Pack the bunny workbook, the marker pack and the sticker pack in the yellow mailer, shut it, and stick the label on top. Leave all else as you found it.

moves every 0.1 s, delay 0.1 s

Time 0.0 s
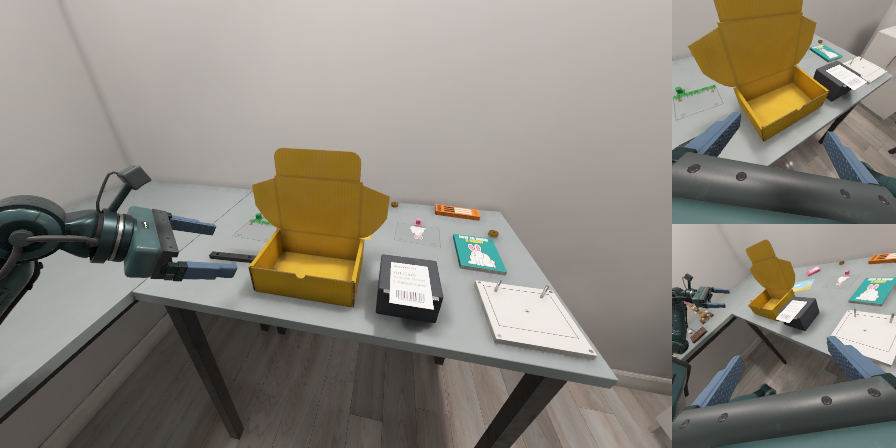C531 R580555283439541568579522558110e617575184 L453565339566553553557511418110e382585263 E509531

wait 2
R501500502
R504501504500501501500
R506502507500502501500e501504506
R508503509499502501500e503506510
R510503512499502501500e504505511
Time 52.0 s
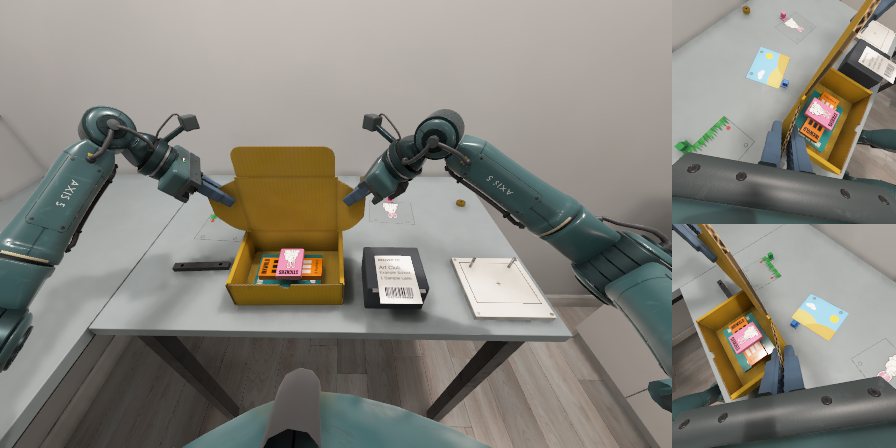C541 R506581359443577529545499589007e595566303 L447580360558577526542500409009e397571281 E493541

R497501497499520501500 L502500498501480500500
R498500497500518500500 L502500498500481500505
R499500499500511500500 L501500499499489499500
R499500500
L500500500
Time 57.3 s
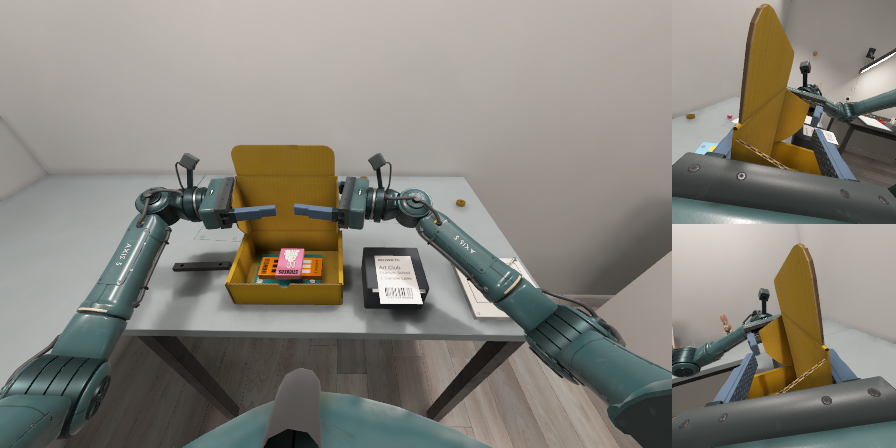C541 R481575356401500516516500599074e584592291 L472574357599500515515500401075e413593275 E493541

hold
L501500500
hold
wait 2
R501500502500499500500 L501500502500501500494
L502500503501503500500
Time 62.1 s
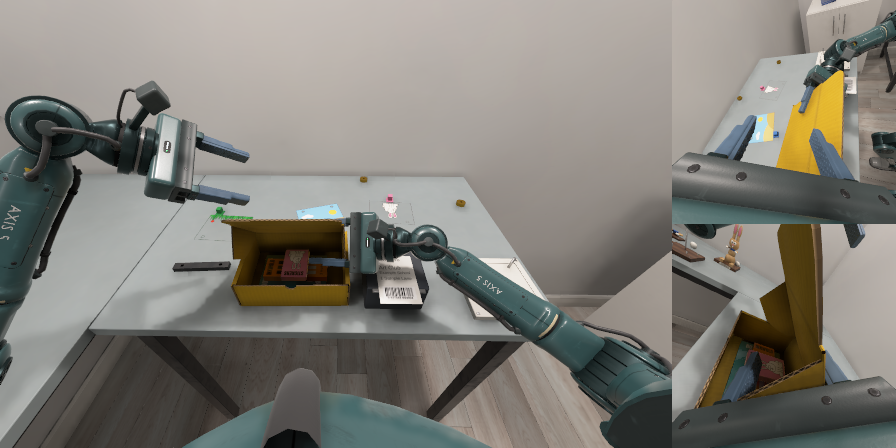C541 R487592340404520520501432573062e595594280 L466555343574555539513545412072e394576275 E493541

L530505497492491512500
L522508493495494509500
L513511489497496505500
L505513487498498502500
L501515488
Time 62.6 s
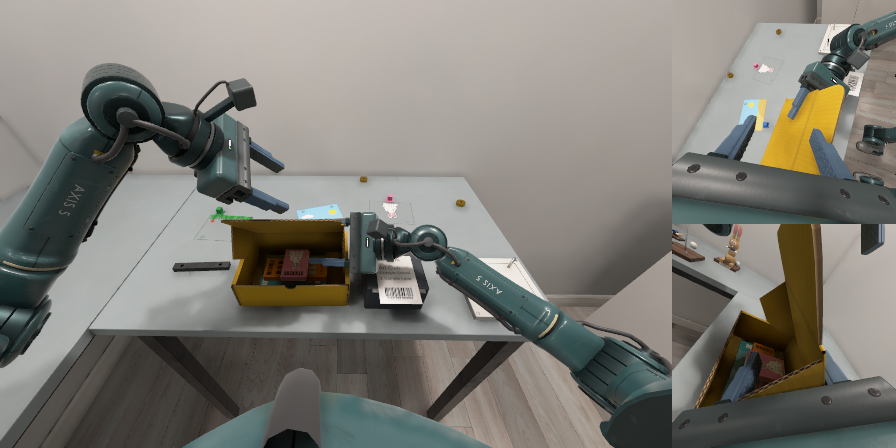C541 R487592340404520520501432573062e595594280 L480559340555573541518538409072e401569286 E493541

L500521489
R500500500 L500529491
L500535494
L500537498
L500532506
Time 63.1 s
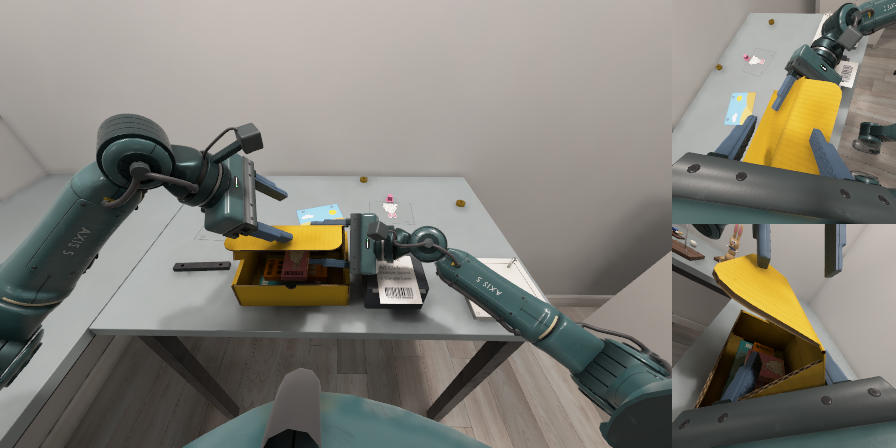C541 R487593340404520520501431572062e595595280 L480571334555573540518537409072e398576280 E493541

L499526514
L499520518e507508500
L499513517
L499507512
L499502504501500501492
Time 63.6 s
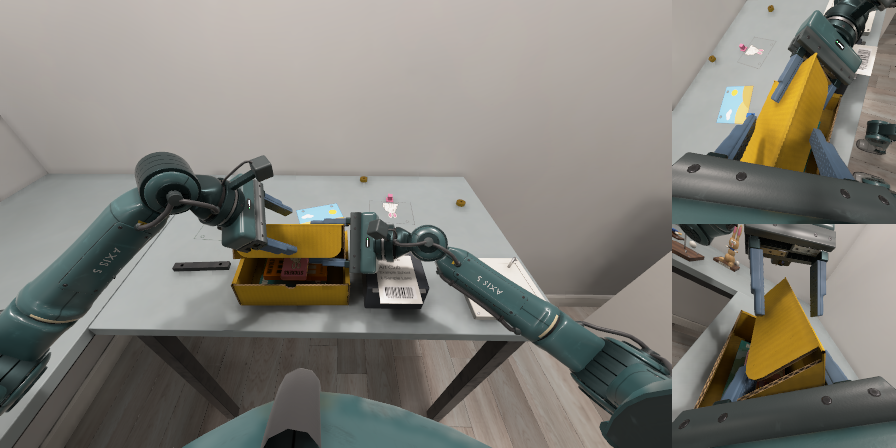C541 R487592340404520520501432573062e596594280 L480582340555573540518536408072e400581277 E493541

L500497491
L500493481501500500488
L500489479
L500488483
L501493490
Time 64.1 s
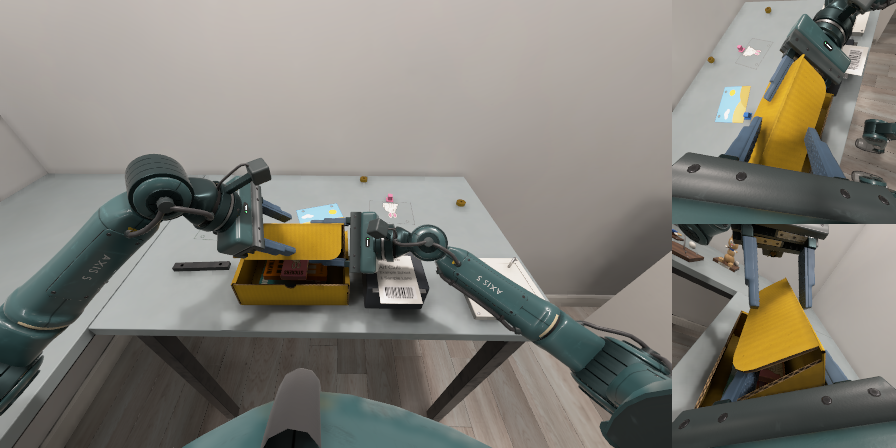C541 R487592340404520521502432573062e596594280 L480580334555573540518537409058e398580276 E493541

hold
L500500500
hold
R500501500500500500514
hold
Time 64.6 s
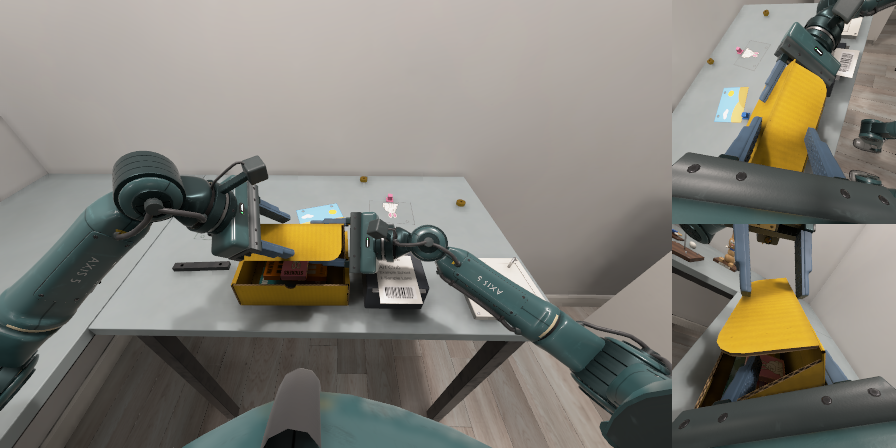C541 R487592340404520520502432573062e596594280 L480578332555573540518537409058e397580276 E493541

hold
hold
R502499500
R514496497
R530493494
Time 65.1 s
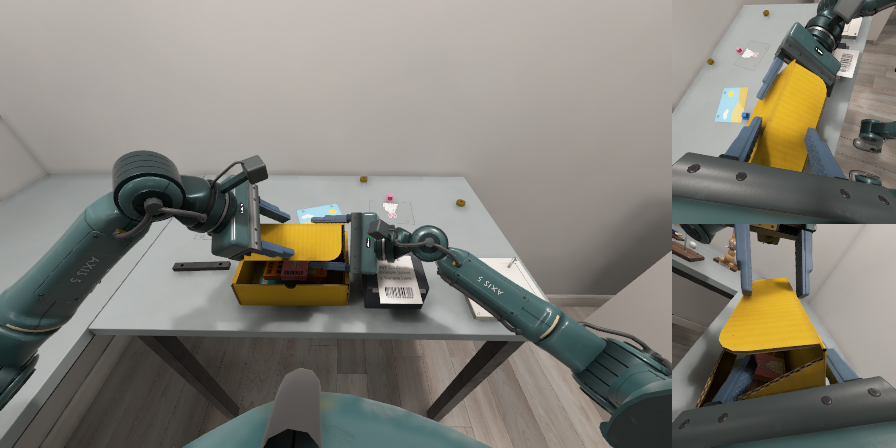C541 R488592340404520520502432573076e596594280 L480578332555573540518537409058e397580276 E493541

R543491491
R547491492500500499500
R540492505496501497500
R530494522492504496500
R516497540489506494500
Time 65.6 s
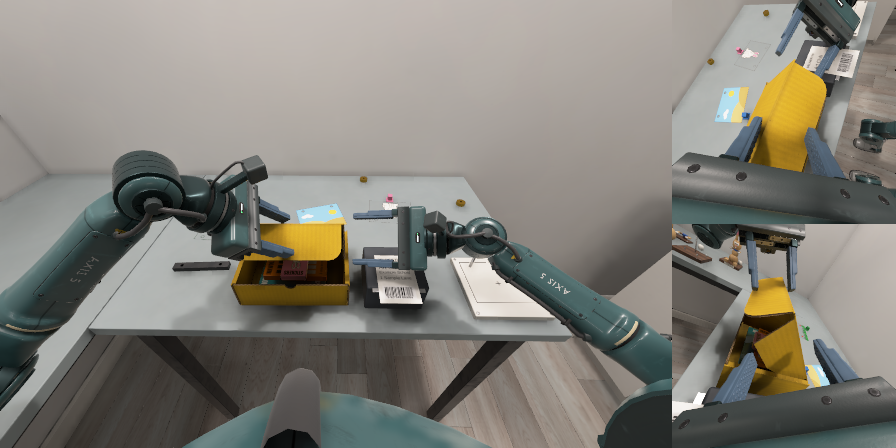C541 R510588340405524521501435576076e610587271 L480578332555573540518537409058e397580276 E493541

R505500549487508492474
R497501549485509491500
R492502542485509491500
R483503531485509491500
R475505521485509491500
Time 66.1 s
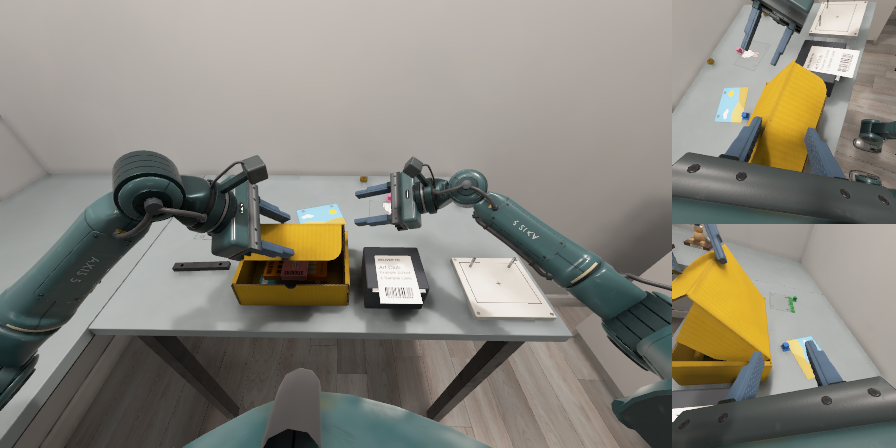C541 R510588363414544526505456590051e604579288 L480578332555573540518537409058e397580276 E493541

R471508514486509491500
R470511511486509491500
R471516510485508491500
R473520510485508491500
R476523511485509491500
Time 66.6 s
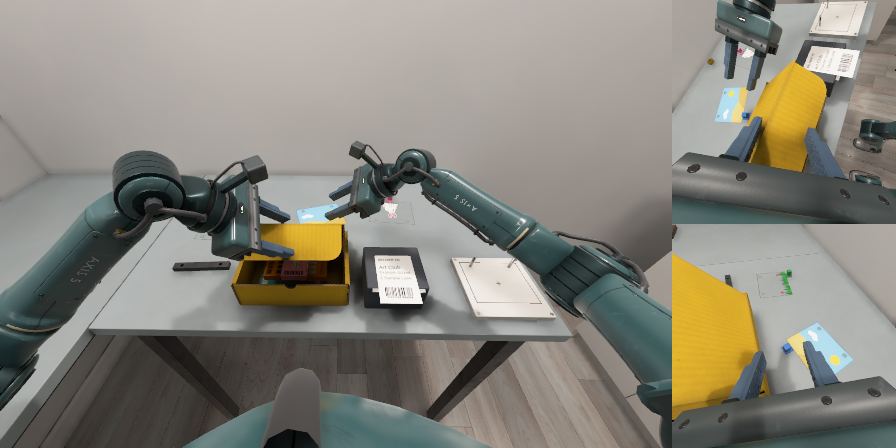C541 R495594371428565523514481597050e588573304 L480578332555573540518537409058e397580276 E493541

R477523510486509492500
R479520507488507493500
R483515502491505494500
R486509495
R489503489499501499500
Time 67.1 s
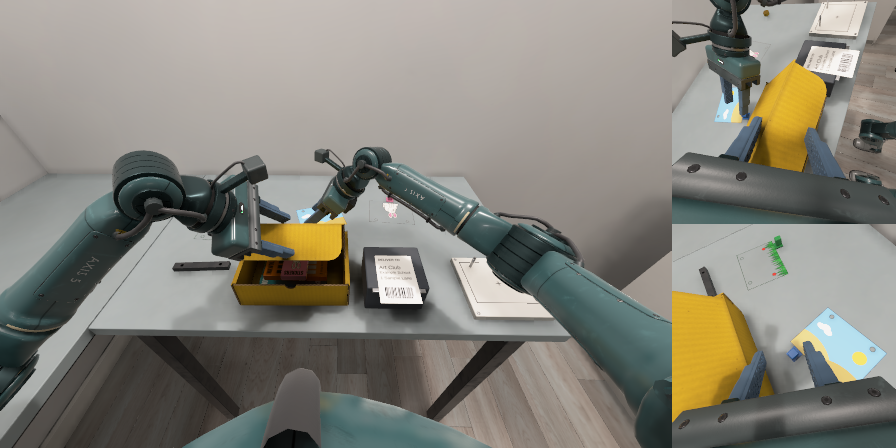C541 R484605374440579516526500597050e570570311 L480578332555573540518537409058e397580276 E493541

R494501491
hold
hold
hold
R500500499 L500504492
R500500498 L499508485
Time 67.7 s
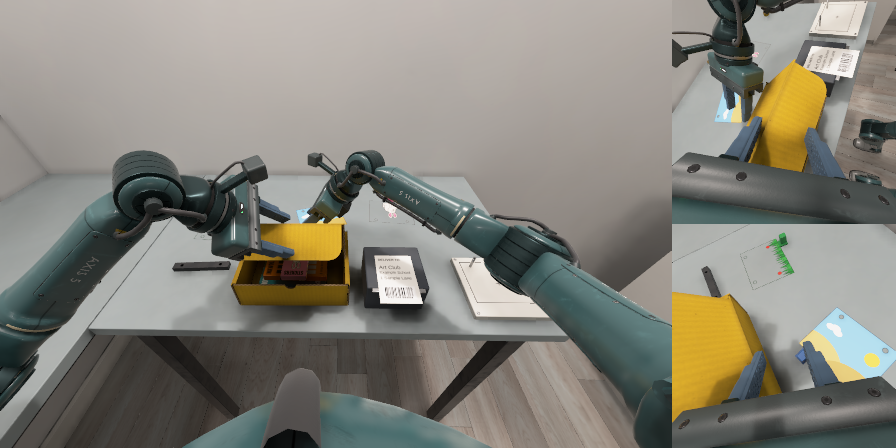C541 R481605371441579516526500597050e569570311 L480578332555573540518537409058e397580276 E493541

L500514490500501500497
L500519502500501500497
L500521514499500500497
L500519521
L500517519
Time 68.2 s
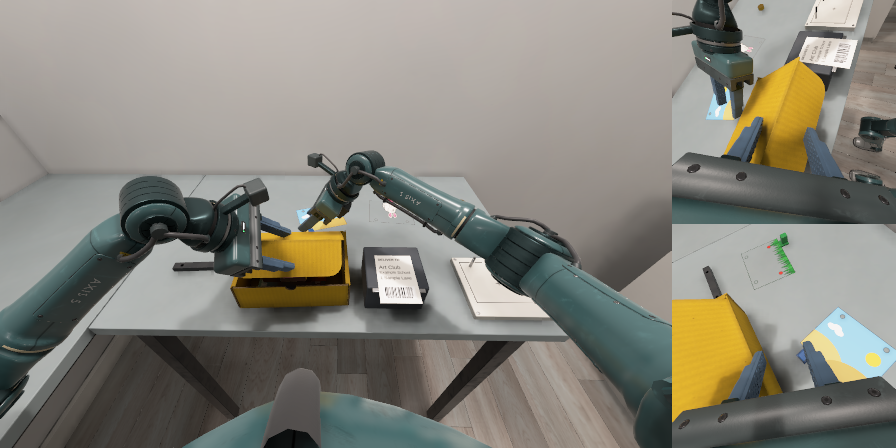C541 R482605370441579516526500597050e569570311 L480585330556573540517537409055e396583271 E493541

L500516514
L500514506
L500513501
L500513496498500501500
L500513494495500501536
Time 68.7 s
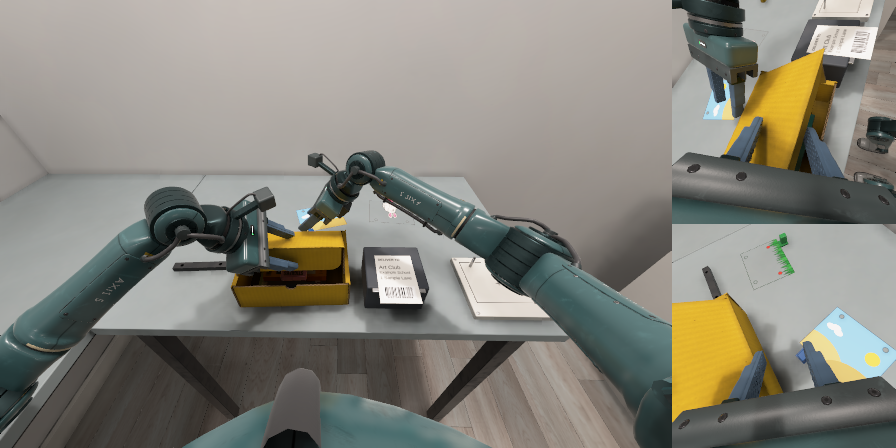C541 R482605371441579516526500597050e569570311 L480592336556573540517537409056e397585270 E493541

L500511493491499500500
L500509492487499500500
L501507492485500500500
L502508491485500500500
L502509490487500500500
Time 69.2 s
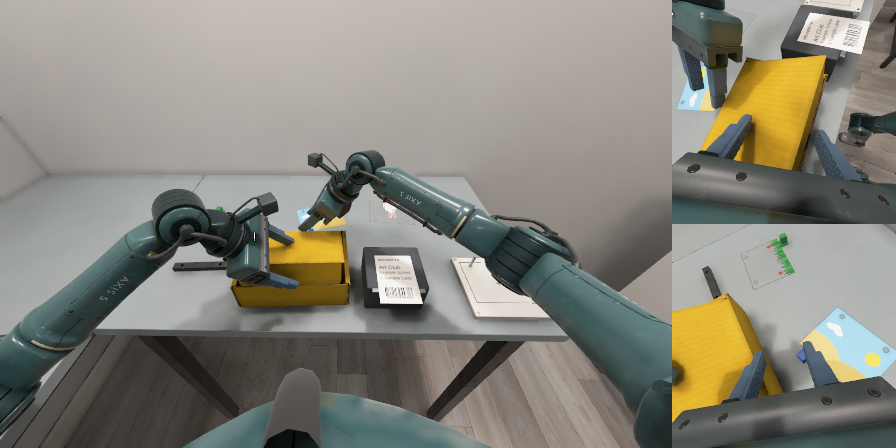C541 R482605370441579516526500597050e569570311 L480597332555578528517522404088e398585271 E493541

L502509490491500500500
L501509494495500500500
L501509497
L501508498
L501506499
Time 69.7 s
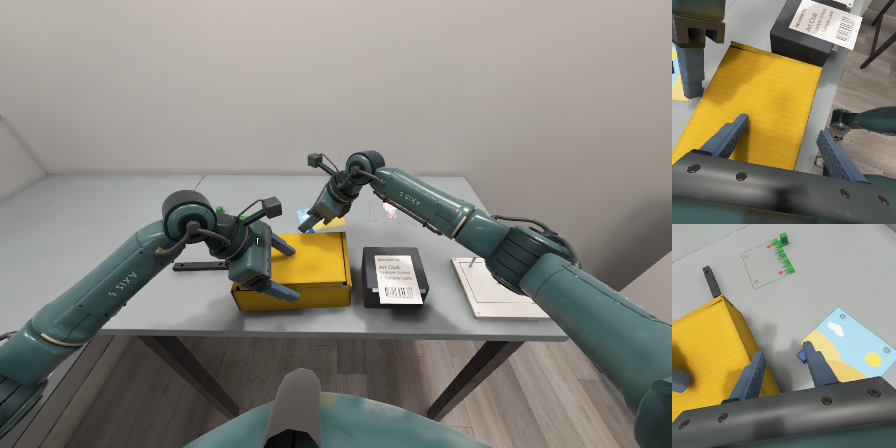C541 R481605370441579516526500597050e569570311 L481601328555581518517510402092e399586272 E493541

L500504499
hold
hold
L501502499
R500498500 L501499499
R500489502 L501487499498500500500e504498506
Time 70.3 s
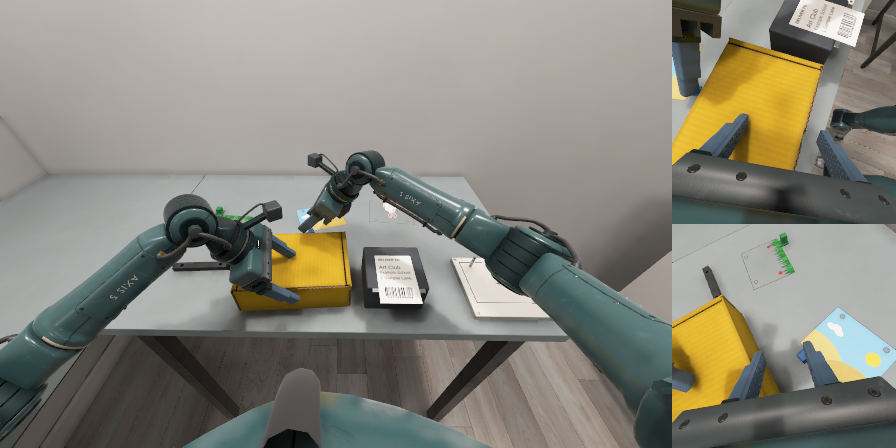C541 R481605370441579516526500597050e569570311 L481602328555581518517510402092e399586271 E493541

R500477503500500500462 L502472498498499499500
R500467498 L508467496496496495500
R501464489500501501500 L514472493493493490500
R502471476 L518483491491491488500
R503480465500501501500 L519491491490490488500
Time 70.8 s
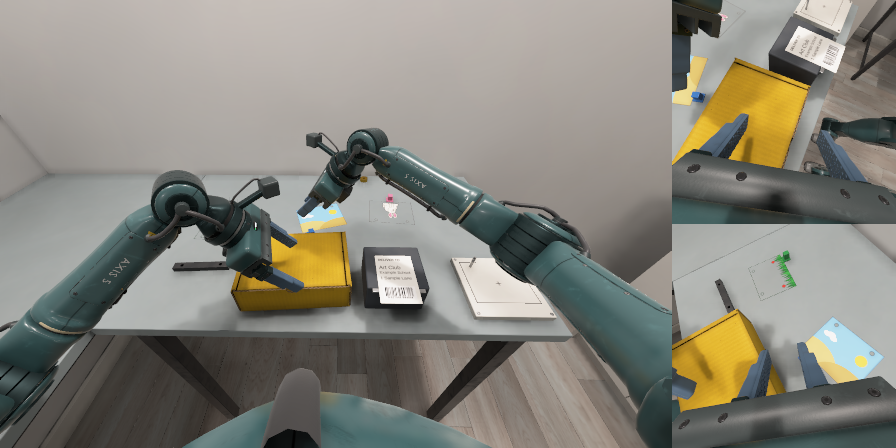C541 R482592369440578517527500596032e571565313 L484590326561578516523501403092e401584275 E493541

R504486461500501502500 L518494491490490487500
R504489462500501502500 L518494491490490487500
R502492470500501501500 L518495491490490487500
R501494479 L519495491490490487500
R501497490 L518495491491490487500
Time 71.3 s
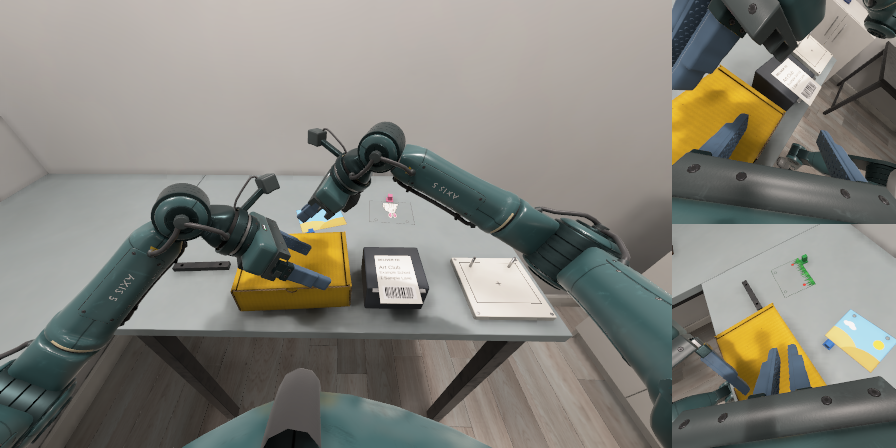C541 R483584350439577519529500596012e582566310 L494586321575565515539475411092e405591271 E493541

R500500497 L518495492491490487500
L518495492490490487500
L517494492490490487500
L517494492491490487500e516518484
L517495492491491487500
